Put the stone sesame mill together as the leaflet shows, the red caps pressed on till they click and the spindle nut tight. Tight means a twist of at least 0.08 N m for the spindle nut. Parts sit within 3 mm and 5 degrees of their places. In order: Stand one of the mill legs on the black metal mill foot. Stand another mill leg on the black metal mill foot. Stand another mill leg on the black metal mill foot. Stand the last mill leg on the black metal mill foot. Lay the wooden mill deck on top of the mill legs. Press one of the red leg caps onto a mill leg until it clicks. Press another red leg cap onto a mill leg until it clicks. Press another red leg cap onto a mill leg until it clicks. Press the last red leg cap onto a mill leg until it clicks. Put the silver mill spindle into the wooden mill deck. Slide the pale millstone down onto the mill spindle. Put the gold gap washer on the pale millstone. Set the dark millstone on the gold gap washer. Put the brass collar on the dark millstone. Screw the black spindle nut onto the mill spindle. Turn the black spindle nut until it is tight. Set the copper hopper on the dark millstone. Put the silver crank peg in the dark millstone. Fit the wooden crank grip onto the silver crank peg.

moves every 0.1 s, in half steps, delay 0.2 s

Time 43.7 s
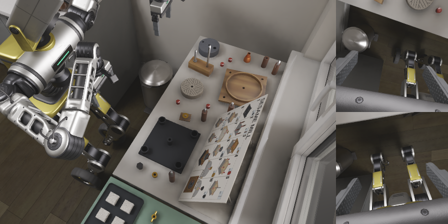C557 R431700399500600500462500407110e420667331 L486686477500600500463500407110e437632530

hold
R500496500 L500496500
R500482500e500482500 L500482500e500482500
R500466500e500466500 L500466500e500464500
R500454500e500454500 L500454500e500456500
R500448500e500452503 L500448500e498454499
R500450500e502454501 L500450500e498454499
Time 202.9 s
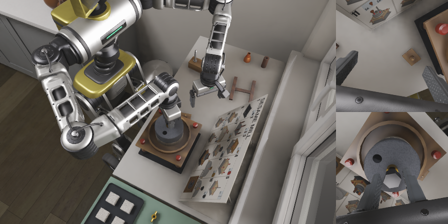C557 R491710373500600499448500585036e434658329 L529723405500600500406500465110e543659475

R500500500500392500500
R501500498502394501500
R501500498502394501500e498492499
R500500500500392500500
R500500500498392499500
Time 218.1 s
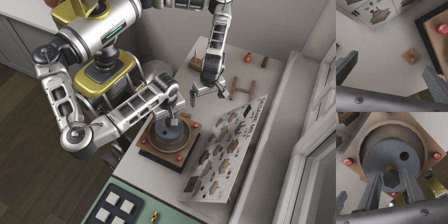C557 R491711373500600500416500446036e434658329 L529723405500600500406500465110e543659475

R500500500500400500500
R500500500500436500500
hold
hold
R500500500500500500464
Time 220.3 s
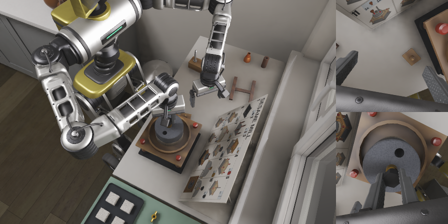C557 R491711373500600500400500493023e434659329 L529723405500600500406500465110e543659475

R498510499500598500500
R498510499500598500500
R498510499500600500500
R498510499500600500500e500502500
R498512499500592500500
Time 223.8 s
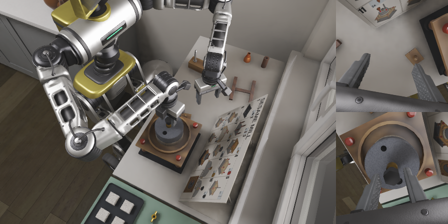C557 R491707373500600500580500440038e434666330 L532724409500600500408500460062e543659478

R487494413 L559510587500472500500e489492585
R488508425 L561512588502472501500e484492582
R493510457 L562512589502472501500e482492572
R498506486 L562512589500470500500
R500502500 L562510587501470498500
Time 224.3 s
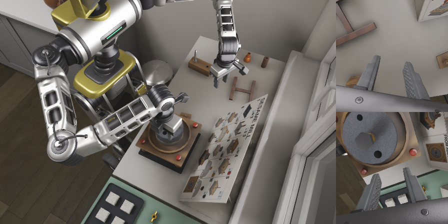C557 R488703355500600500580500440038e425662326 L548727432499600500422500438040e541659500

L561510588501472498500
L562510587500472500500
L562510587500472500500
L561512588500472500500
L562510589500470500500
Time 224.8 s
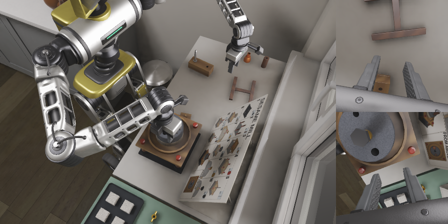C557 R488703354500600500580500440038e424662325 L563729453500600500439500420040e534658517

L562510589501470498500
L562512587501472498500
L560516585500472500500
L557520583500470500500e500502500
L548532568501470498500e509504489
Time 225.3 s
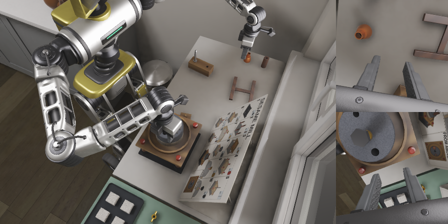C557 R488703354500600500580500440038e424662325 L582733480500600500466500406040e530658525

L536542548501474498500
L519530525501484498500
L504512508
hold
hold
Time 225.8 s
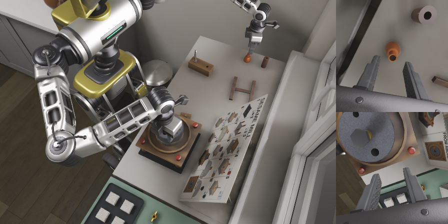C557 R488703354500600500580500440038e424662325 L592740493500600500487500401040e531660523

L501526498
L502548497
L500550497
L498536499
L500518500
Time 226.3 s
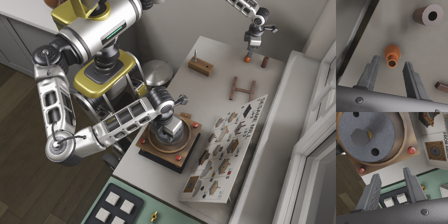C557 R488703354500600500580500440038e424662325 L592745493500600500487500401040e532662521

hold
L500500500
L500500500500502500460
L500500500
hold
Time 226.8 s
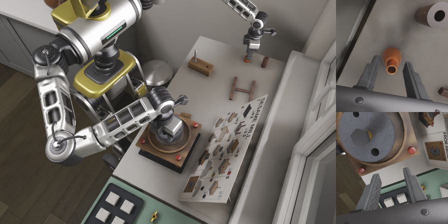C557 R488703354500600500580500440038e424662325 L592750493500600500486500401040e533663519

hold
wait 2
R503490502510498497525 L500478500
R507482508521498493500 L498454499499500502500
R513478510527498488500 L493436489489498504500
R519480512531496486500 L487432475479498507500
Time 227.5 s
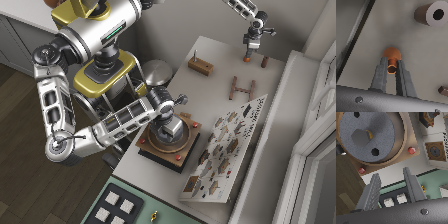C557 R488703355500600501580500441038e423662325 L592750493500600500486500401015e532663520

R526482515534496486500 L471440449473500509500
R528484517535496487500 L456450423469500511500
R530486516534496486500 L449456409466500511500
R534488519534498486500 L446458407465500513500
R535490520533498487500 L446460407465500513500
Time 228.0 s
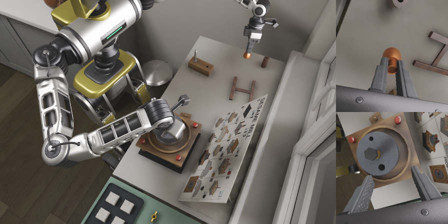C557 R494697358512594532583508445063e420665325 L586733482494598481487481403015e529658526

R536490518534496486500 L447460405465500513500
R536490518532496485500 L446458407465500513500
R536490518532498485500 L446458407466500511500e499492504
R536490518534498486500 L448458408464500510500
R538490517534498486500 L448456408464500510500
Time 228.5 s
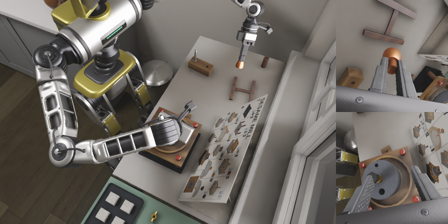C557 R504694363522577560586513451063e422672327 L571721457483586451491449414015e527658529

R538490517532498485500 L445458408465500513500
R535490517532496485500 L446456407465500513500
R533490516534496486500 L448456408466500511500
R533490516534498486500 L449454409464500510500
R532492515534498486500 L448454411464500510500
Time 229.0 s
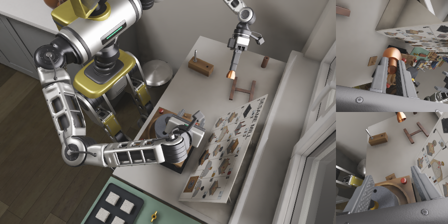C557 R514691368529551581590515458063e428679332 L556709432475563426498424435015e527658528

R531494512532498485500 L447454412466500511500
R527498511532498485500 L448454411466500511500
R523500510532498485500 L449454412466500511500e515546461
R518506506530498488500 L449458416466500511500e508566461
R510510503525500491500 L452466422464500510500e499584456
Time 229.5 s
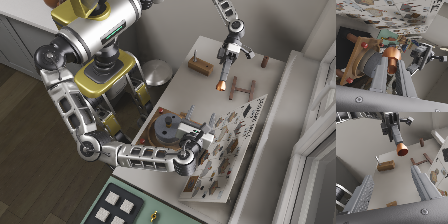C557 R522690371531523592592515465063e435686339 L543698410471537412506409460015e531663521

R503506502515500494500 L463484438467500510500e489588459
R502502501 L475502457473500509500e480584464
L489506479482500506500
hold
hold
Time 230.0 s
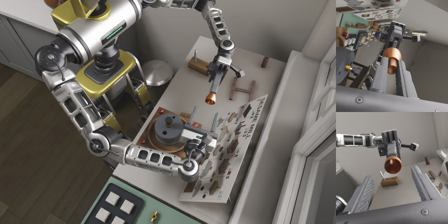C557 R525691373531500595594513469063e439690345 L531690389468505405515402489015e530684510

L499500502
hold
hold
R505500517
R510502533
R512502540499500502500 L500500500
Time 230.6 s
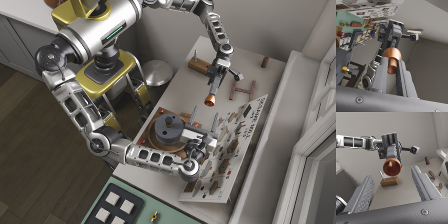C557 R525691373531500595594513469063e440690345 L530691388468500405517402494015e529687510

R511502534
R509500527
R507500523
R505500514
hold
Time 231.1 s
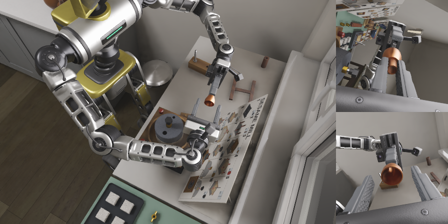C557 R528691381531501595594514469063e440692347 L530691388468500405517402494015e529687509

R500500500
R500500500500500500460
R500500500500500500460
R500500500500500500460
R500500500500500500490
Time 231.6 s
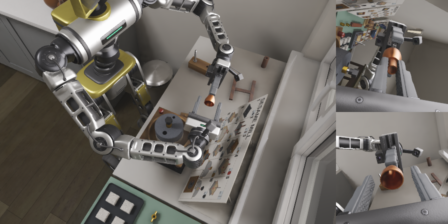C557 R528691383531501595594514469049e441692347 L530691388468500405517402494015e529687509

R500500500500500500490
R500500500500500500490
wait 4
L500500500500500500529
hold
hold
hold
R498500496 L503500510
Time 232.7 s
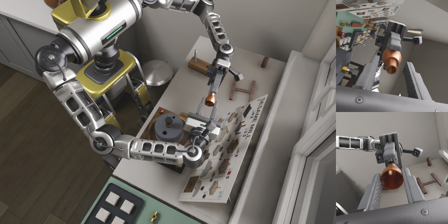C557 R528691383531501595594514469034e441692347 L530691388468500405517402494044e529687509

R496500489 L509500525
R494498482 L512500537
R493498477 L514500544
R493496479494500501500 L512496537505500497500
R493492489483500505500 L504490521516500492500
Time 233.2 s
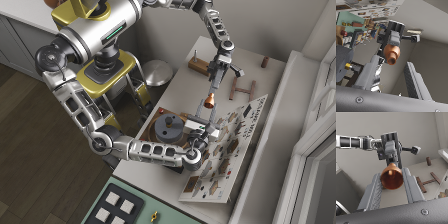C557 R527691381531501595594514469034e440692347 L532691392468500405517402494044e528685513

R488490496474500507500 L497486510524502489500
R481492495470500509500 L497484513528502487500
R472496493469500511500 L497486520531502483500
R468500493466500511500 L493488525532504485500
R466502491466500511500 L493490528532504485500
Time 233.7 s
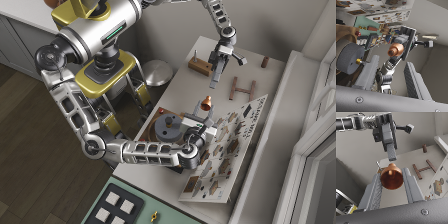C557 R524689378531521593593513466034e437687341 L532688399468521407508403476044e530674519

R466504491466500511500 L495490529534504486500
R465506490466500511500 L495492532535504484500
R461506488466500511500 L491492534534504483500
R459506488466498511500 L493492535532504485500
R459506488466498511500 L494492536534504486500
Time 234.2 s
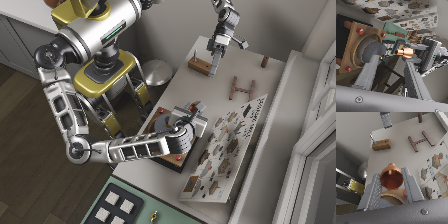C557 R514690375527553580592511461034e430679332 L531685408471553420492415447044e532661522

R461508488466500511500 L494492536534506486500
R460506486466500511500 L493492535532506485500
R460506486466500511500 L493490538532504485500
R460506486466500511500 L493490538534504486500
R461506488466500511500 L494492536534506486500
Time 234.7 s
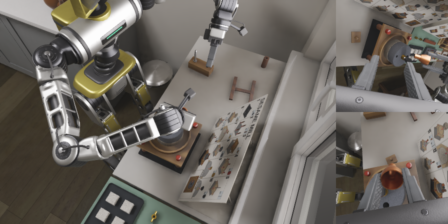C557 R504692372521576561591508459034e424671327 L529683417476576439480435427044e533656520

R463506486466500511500 L494492536534506486500
R463506486467498513500 L496494538532504485500
R464508484467498513500 L496494535532504485500
R468512485466500511500 L497496533534506486500
R473516486466500511500 L497500530534506486500e513478467
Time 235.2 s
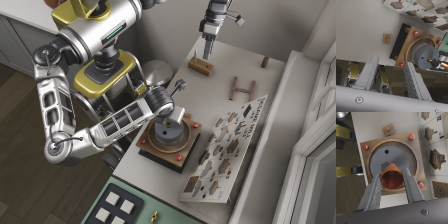C557 R492694368510595531590504457034e423663325 L528681428488594469469467411044e536652514

R480524490469500511500 L497506526533504487500
R491534493471500511500 L500510520529504489500
R498530496479500507500 L500510513521504493500
R501514498
hold
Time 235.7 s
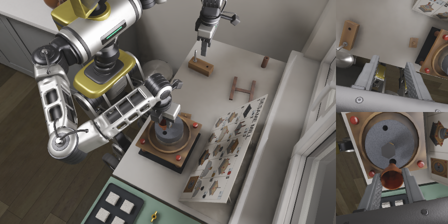C557 R487701365500600502590501456034e427659326 L527682435499600498462498407044e540648505

R498500499500500500500 L500500500
R500500500
R500508500
R500518503
R500526503
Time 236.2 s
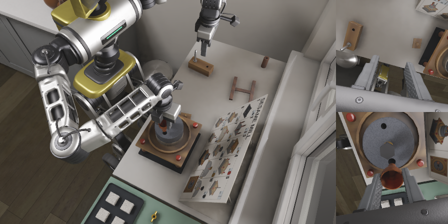C557 R487702365500600500590500456034e428659326 L527682435500600500462500408044e540647503

R502524501
R502518501
R500516500
R500518500
R500520500
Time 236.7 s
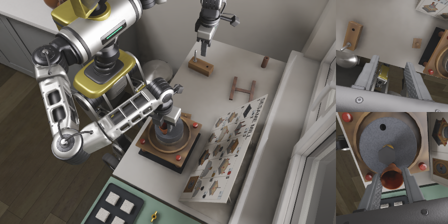C557 R487707365500600500590500456034e427662327 L527682435499600500462500408044e540647503

R500520500
R500520500
R500516500
R500508500
hold
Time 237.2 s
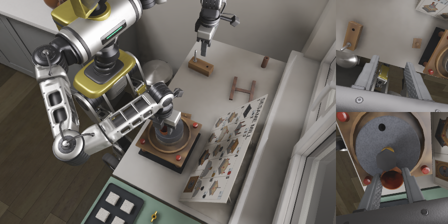C557 R487713365500600500590500456034e427664327 L527682435499600500462500408044e540647503

hold
R500504500500500500514
R500504500500500500512
hold
hold
R500486500 L499512514502498501496
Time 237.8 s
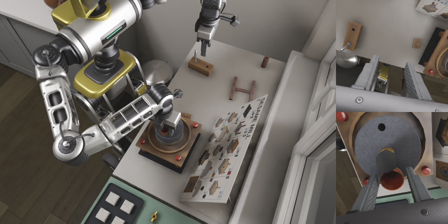C557 R487714365500600500590500456046e427665327 L527682435499600500462500408044e540647503

R500464500 L495532542502494504500
R496448489500496500500 L492552565503490510500
R486448469499488502500 L491562579503490512500
R476460446500484500500 L491566587504490511500
R467476428500484500500 L489566588504488511500
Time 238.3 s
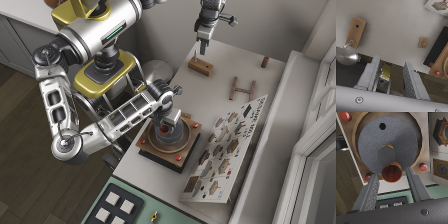C557 R487709365500600500590500457046e427662326 L527687441497600501465500406040e537650512

R463486420500484500500 L489568588503488512500
R463494418500484500500 L491568587503488512500
R467504426500484500500 L491568587504488511500
R474516439499484502500 L490570584504488511500
R484518459499488502500 L492574572504490511500
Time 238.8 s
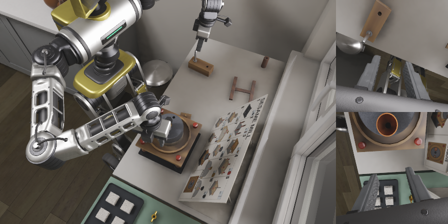C557 R478701346500600500596500471046e412658322 L524707467484599503476499403040e520653536

R492510481 L494574553504490511500
L495556532501492508500
L499526514500496503500
L500506503
hold
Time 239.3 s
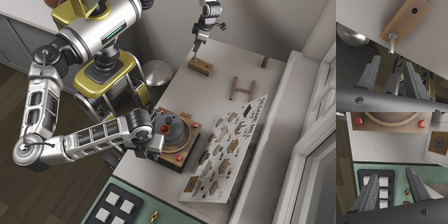C557 R474703337500600500598500480046e405659321 L522726484474597504486500401040e510650545

hold
hold
L500528500
L500556500
L500556500
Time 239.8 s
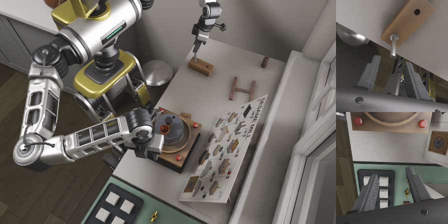C557 R474703337499600500598500479046e405659321 L522726484474597504486500401040e510650545

L500538500
L500518500500500500500
L500506500
hold
L499500502500500500460
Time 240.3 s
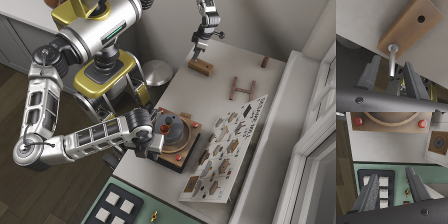C557 R474703337500600500598500479046e405659321 L522737484474597504486500401040e513652542

hold
hold
hold
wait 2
L500474500
L500446497
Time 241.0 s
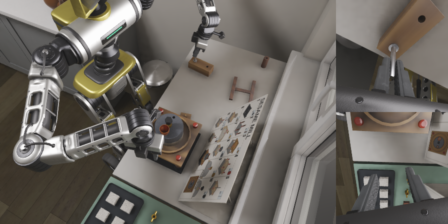C557 R474703337500600500598500479046e405659321 L522738484474597504486500401009e513652542

L498430483500502500500
L493428464500506500500
L487440436500508500500
L480454416500508500500
L477464406499508502500
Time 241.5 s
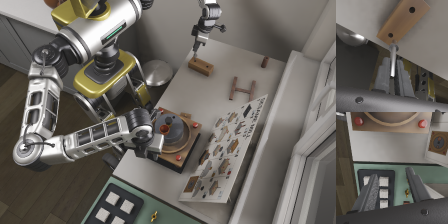C557 R474703337500600500598500479046e405659321 L521726482474597504485500401009e512650543

L477466403499508502500e576522420
L477466403500508500500e573514410
L478466404500506500500e565508404
L478468404499506502500e556506396
L478466404499508502500e548498393
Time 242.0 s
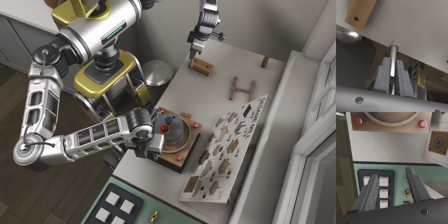C557 R474703337499600500598500479046e405659321 L515713456475597506476500403009e530657524

L477466403500508500500e539498388
R500500500 L477466403498508499500e528496387
L477468406498508499500e518488392
L477468406500506500500
L478466404499506502500
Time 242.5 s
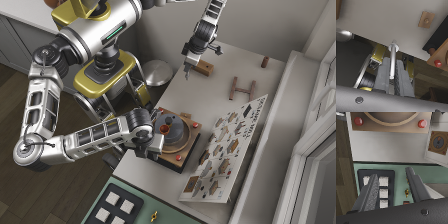C557 R474703337500600500598500479046e405659321 L510705432475596508470501404009e542657494

L478466404497508500500
L477466406498508499500
L478468404500508500500
L477468403499508502500
L478476409498508499500
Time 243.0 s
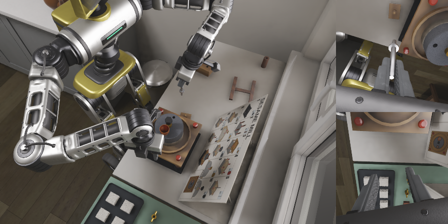C557 R474703337499600500598500479046e405659321 L503695404476596510463500407009e541652465

L483500428498508499500
L490526451498506499500
L497526478
hold
hold
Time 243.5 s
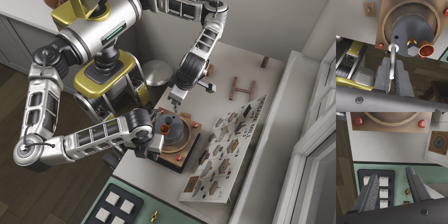C557 R474703337500600500598500479046e405660321 L497693382477596512457501410009e532650444

hold
L492510504
L485518506
L488522506
L495522503
